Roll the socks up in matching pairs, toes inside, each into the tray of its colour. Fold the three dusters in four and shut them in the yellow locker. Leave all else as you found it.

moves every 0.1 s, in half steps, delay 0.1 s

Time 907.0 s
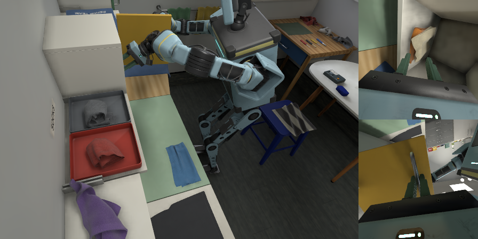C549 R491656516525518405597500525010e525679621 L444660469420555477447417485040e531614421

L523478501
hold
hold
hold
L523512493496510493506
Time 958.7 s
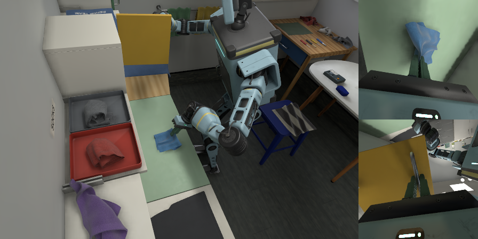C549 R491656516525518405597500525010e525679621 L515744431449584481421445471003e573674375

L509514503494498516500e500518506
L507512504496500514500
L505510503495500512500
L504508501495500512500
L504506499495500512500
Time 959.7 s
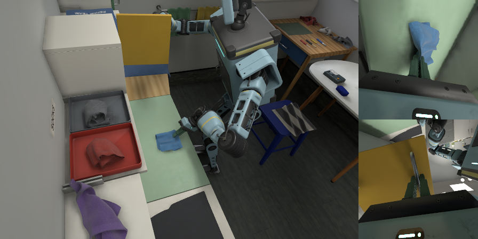C549 R491656516525518405597500525010e525679621 L518748432433569474435428476003e575681378

hold
L500502500
hold
hold
hold
L501500496
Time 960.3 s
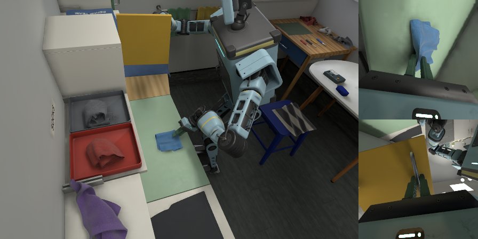C549 R491656516525518405597500525010e525679621 L518748432433569474435428476013e575681378

L502502491
L504502486501500502500
L507502481
L512500476
L511500474
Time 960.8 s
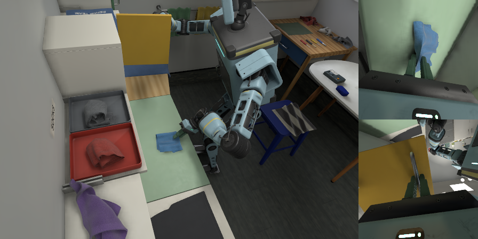C549 R491656516525518405597500525010e525679621 L519749428432569475436427476013e577680376

L508502483
hold
hold
L498500501499500502500
hold
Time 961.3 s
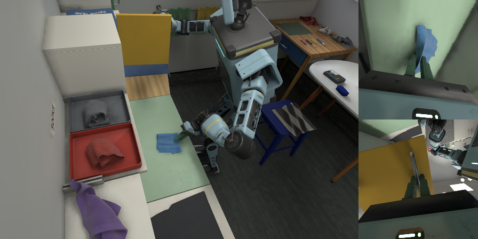C549 R491656516525518405597500525010e525679621 L520749426432569475436427476013e581678374

L499500498500500500500
hold
L500502500500502500500
L502504501499506502500
L507506502499512504500
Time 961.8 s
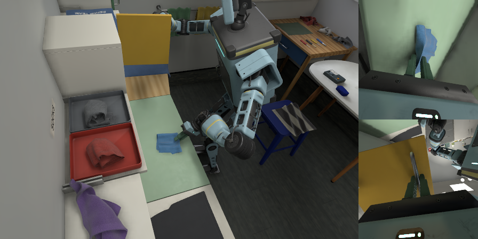C549 R491656516525518405597500525010e525679621 L521749426431568475436427477013e581678374

L506504500498514507500
L505502496497514505500
L504502493499514502500
L502500487501514502500
L503500480500516500500
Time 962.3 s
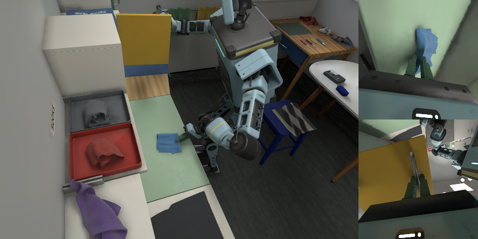C549 R491656516525518405597500525010e525679621 L522750425426565483437424486013e585676372

L503500474500516500500
L502500470500516500500
L501500468500514500500
L500500479500508500500
hold
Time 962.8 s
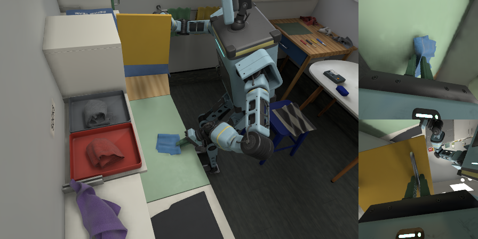C549 R491656516525518405597500525010e525679621 L523750417424565494436424495013e594668368

hold
hold
L493502506
L489502512
L489500512
L493500506501500502500
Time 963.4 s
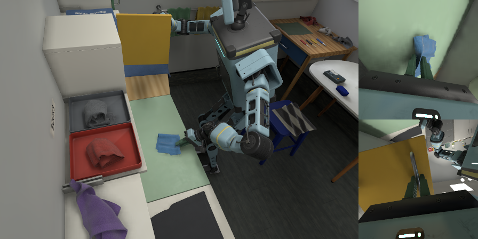C549 R491656516525518405597500525010e525679621 L522750419424565494436424495013e593668368

L497500503
hold
hold
L500500500502500499495
hold
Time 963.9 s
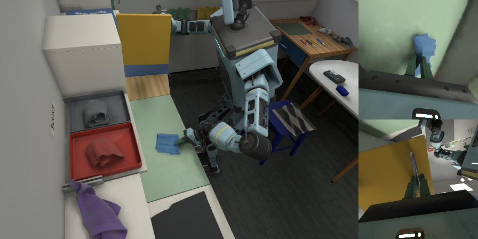C549 R491656516525518405597500525010e525679621 L521750420423564494436423495012e593669368

hold
hold
L498500499500500500495
hold
L500500500
hold
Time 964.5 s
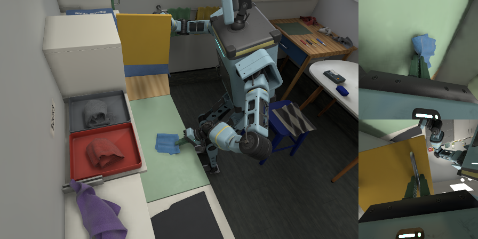C549 R491656516525518405597500525010e525679621 L521749420423564495436423494003e593669368

hold
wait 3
L483474499499498496500e489484497
L464448498498498494500
L458438500498498494500
L463440503499496496500
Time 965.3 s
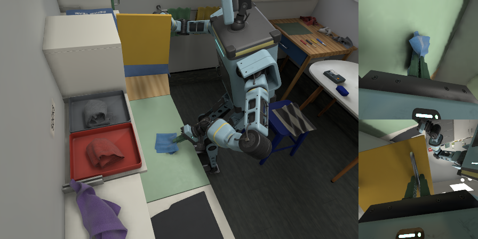C549 R491656516525518405597500525010e525679621 L517744419425566494435424494003e591666368

L464438504
L464440506501498502500
L464440506499496502500
L465440510499496502500
L468440512
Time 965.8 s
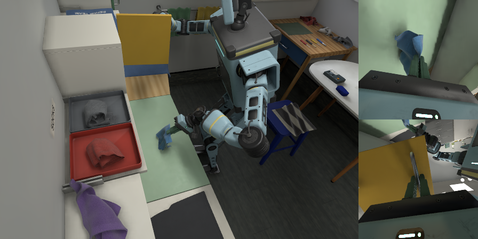C549 R491656516525518405597500525010e525679621 L507725421425566490435425493003e588661367

L470442513499498504500
L470440519500498508500e472484504
L469440524499498511500
L470438526498498513500
L471438529498498513500
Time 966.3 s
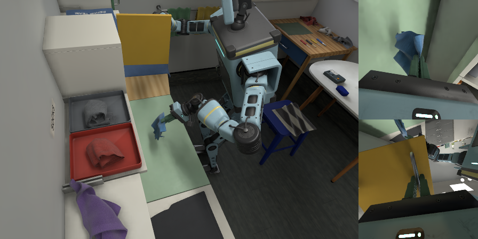C549 R491656516525518405597500525010e525679621 L498708426421561488440420492003e581658368

L472438531500498513500
L470438534500498513500
L471440536497498511500
L472440538497498511500
L470440538498498513500e445484525
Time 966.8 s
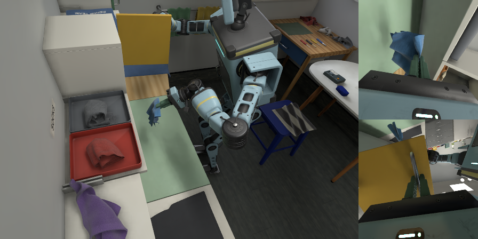C549 R491656516525518405597500525010e525679621 L491691436415551486450414493003e569656372

L470442538500500513500
L469442536500500513500
L470444534498498513500
L470446534498498513500
L468446534498498513500
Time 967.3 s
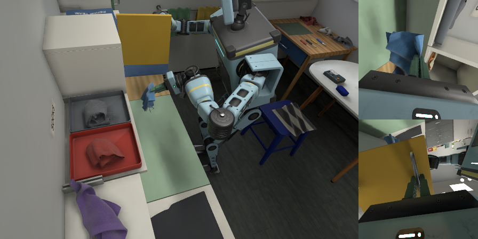C549 R492656516525518405597500526010e525679621 L483675446410540484460408494003e555653380

L468448532498498515500
L468446532496498516500e460478535
L467448531496498516500
L467450531498498515500
L468450532498498513500
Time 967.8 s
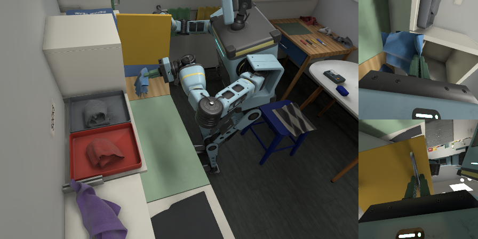C549 R492656516525518405597500526010e525679621 L474661455406527481473404495003e544648389

L468448532498498513500
L465452531498498515500
L465452531496500516500e475478535
L467452531496500516500e476476538
L466454533498498513500e476480538
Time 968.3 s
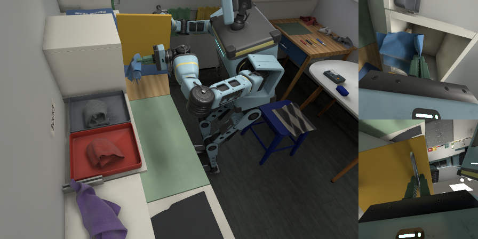C549 R492656516525518405597500526010e525679621 L465647463403514479486401498003e535643399

L465456531498498513500e476486540
L469458528498498513500e481484535
L480474516498500509500
hold
L500502500
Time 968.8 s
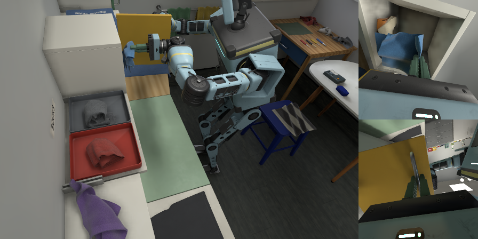C549 R492656516525518405597500526010e525678621 L457637470403504478496400500003e530639408

hold
hold
hold
hold
hold
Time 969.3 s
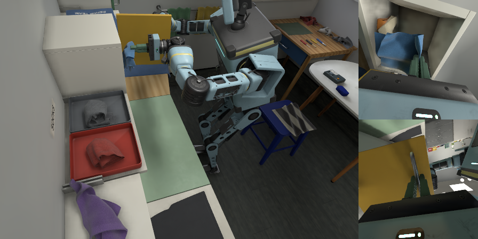C549 R492656516525518405597500526010e525679621 L458637470403504478496400500003e530639408

hold
hold
hold
hold
hold
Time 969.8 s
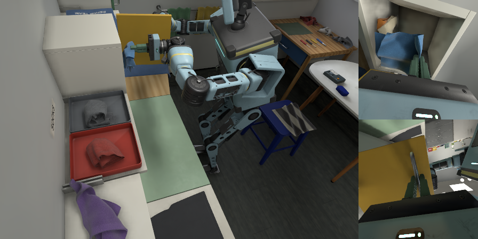C549 R492656516525518405597500526010e525679621 L458637470403504478496400500003e530639408

hold
hold
hold
hold
hold
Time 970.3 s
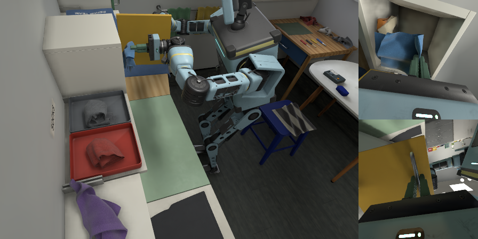C549 R492656516525518405597500526010e525679621 L458637470403504478496400500003e530639408

hold
hold
hold
hold
hold
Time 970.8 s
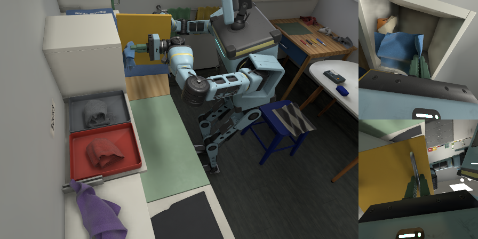C549 R492656516525518405597500526010e525679621 L458637470403504478496400500003e530639408

hold
hold
hold
hold
hold
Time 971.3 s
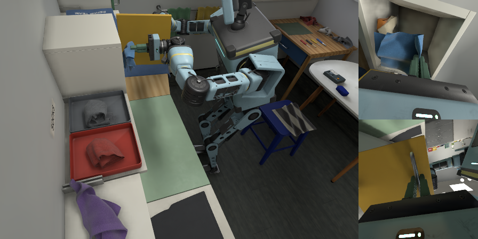C549 R492656516525518405597500526010e525679621 L458637470403504478496400500003e530639408

hold
hold
hold
L464504492499496502500
L432506483497492503500
L421506480497492503500
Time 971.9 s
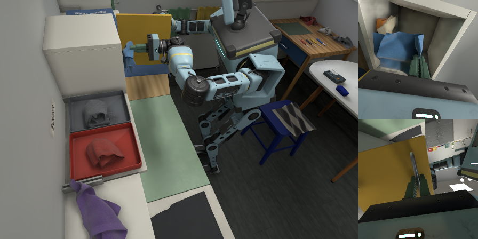C549 R492656516525518405597500526010e525679621 L455637469403503477497400500003e530639409

L422504482497494503500e490498522
L421504480496494501500
L423502479496494501500
L427504480496494501500
L434502480496494501500
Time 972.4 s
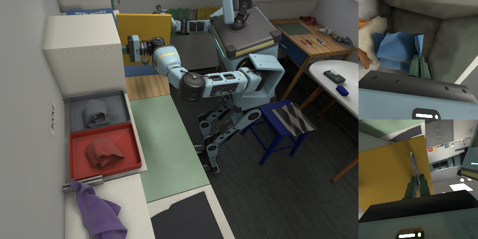C549 R492656516525518405597500526010e525678621 L433638464405501470498400503003e527640415

L437502479498496499500
L439504478499498498500
L440504480501498498500
L442504482e491496532
L447502482
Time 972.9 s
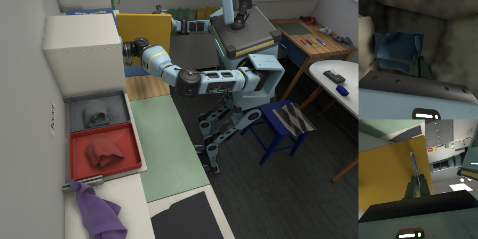C549 R492656516525518405597500526010e525678621 L416639458406501466497400504003e523642424

L456502484501498498500
L467504489
L479506494501498498500
L493512498500500494500
L502516501502500491500
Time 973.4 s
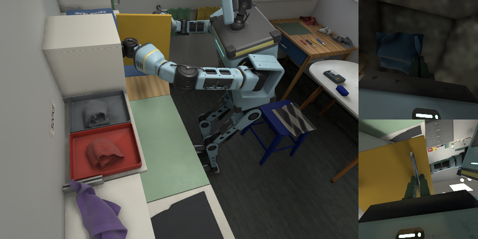C549 R492656516525518405597500526010e525679621 L406640454407503465496400503003e521641432

L509518503503500491500
L514520504505500488500
L516520506505498488500
L516518506503498491500
L519516507503500491500
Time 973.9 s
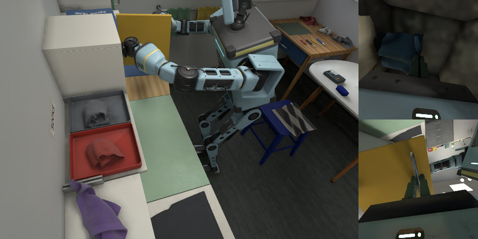C549 R492656516525518405597500526010e525679621 L409645455408514464486401500003e522642430

L521514506503500489500
L521514508503500489500
L521514508503500491500
L521516506505498490500
L521518506505498488500e501494496
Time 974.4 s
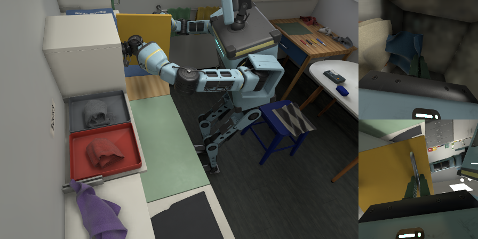C549 R492656516525518405597500526010e525679621 L414648457409522465477403497003e522642427

L519518509505500488500
L519516509503500489500
L521518506504498486500
L518516505505498488500
L511510503502500493500
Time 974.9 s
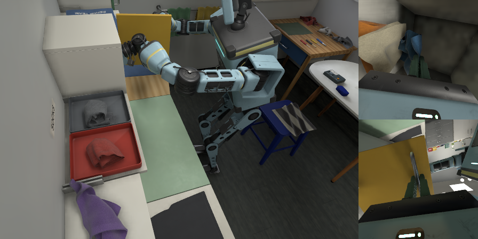C549 R492656516525518405597500526010e525679621 L421653460413534465466406492003e523642426

L502504501
hold
hold
hold
L505496503501500502500
L511492503499500504500
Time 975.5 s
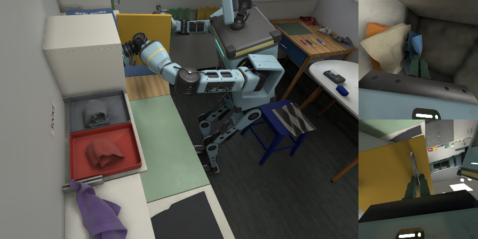C549 R492656516525518405597500526010e525679621 L422654460414537465463407491003e523642425

L511488503
L512488505499500502500
L512488505499500504500
L512490505497500505500
L511490503
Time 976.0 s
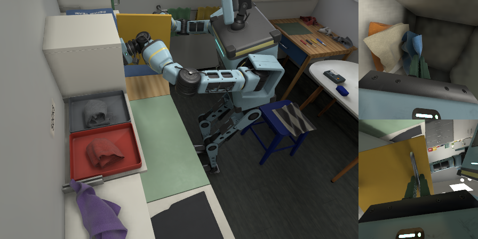C549 R492656516525518405597500526010e525679621 L425651462413534465467406492003e524641423

L511490503499502502500
L507494502
L502498501501500502500
hold
L498502501
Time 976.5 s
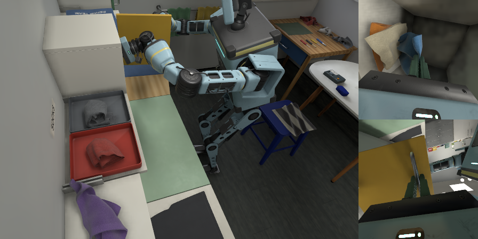C549 R492656516525518405597500526010e525679621 L428649462411531465469405493003e524640422

hold
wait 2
L495490497496500507500
L491478497492500517500
L486472494491502519500
L481474493491502519500
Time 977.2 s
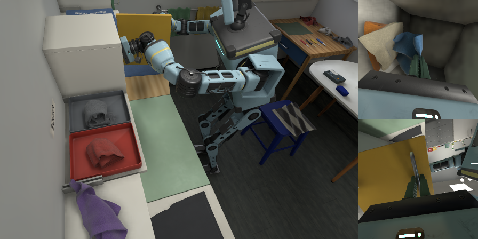C549 R492656516525518405597500526010e525679621 L427647462410525464475403496003e524641422

L479478492494502521500e500496500
L477482492494502521500
L472482490494500516500
L465486487495500510500
L462490486496500507500
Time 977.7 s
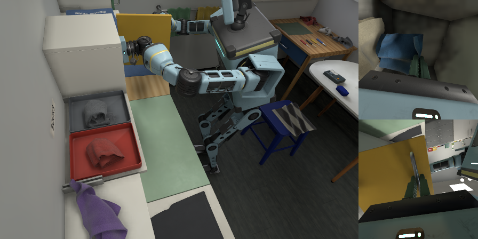C549 R492656516525518405597500526010e525679621 L421641460407506465493400503003e524640423

L462492486498500509500
L465496487
L467500489
L472502490499500498500
L474504491
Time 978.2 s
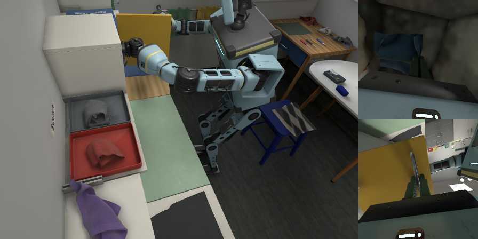C549 R492656516525518405597500526010e525679621 L412639457407500464498400505003e522641428

L476504490
L479504492
L488502495
hold
hold
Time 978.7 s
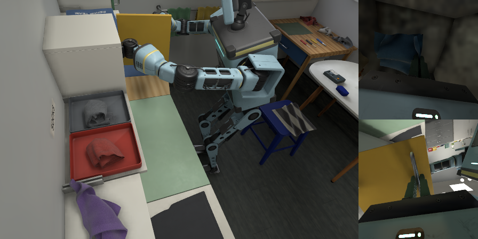C549 R492656516525518405597500526010e525679621 L406639454407501464497400505003e521642432

hold
hold
hold
hold
hold
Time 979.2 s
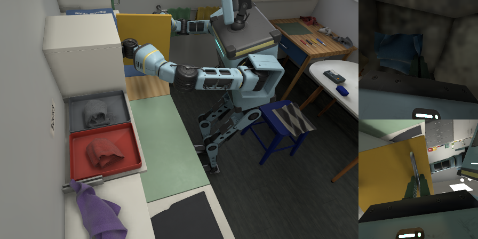C549 R492656516525518405597500526010e525679621 L406639454407501464497400505003e521642432

L491508497504500493500
L482516495506500486500
L484518496506500484500
L491520497506500486500
L495522497504500486500
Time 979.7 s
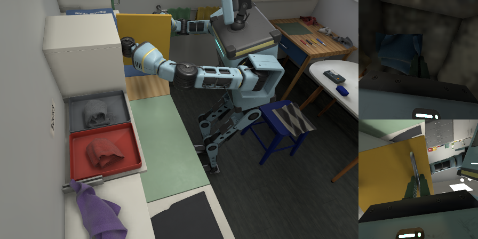C549 R492656516525518405597500526010e525679621 L403642453407510464488401501003e521641435

L498524501505500488500
L501524502505500488500
L502524499505498488500
L502520499505498488500
L502514501503500489500e501490504
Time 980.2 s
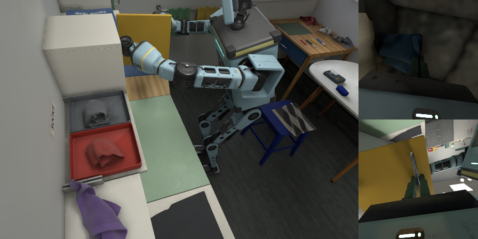C549 R492656516525518405597500526010e525679621 L403648453409523465477403496003e521642437

L507508502502500491500
L514504504
L521506506501500498500
L528502509501500498500
L530502510503500495500
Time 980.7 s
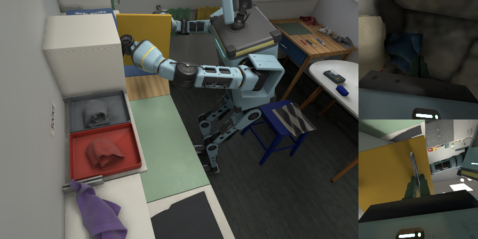C549 R492656516525518405597500526010e525678621 L406650454411529465471404495003e521641434

L528502510
L526504511501500496500
L526506509502500493500
L525508507502500493500
L523508508502498493500
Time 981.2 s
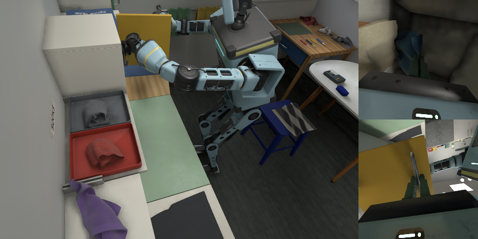C549 R492656516525518405597500526010e525678621 L414651458412533466467406493003e522641429

L523508508
L522508510503500495500
L521510508502500493500
L519510507502500491500
L518512505504500493500
